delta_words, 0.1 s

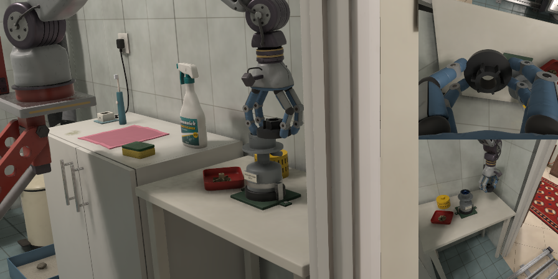R 121 307 1258, 0 100 0, -74 0 67, 62, tips 19 -39 146, 18 39 146, -18 39 146, -18 -40 146. Base. Camera 525, -2 25 97, 100 8 0

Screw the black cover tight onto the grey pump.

R left 6 up 5 away 52 ccw 4 close 15t499540485i500445474m500445475r500555475 B500500500
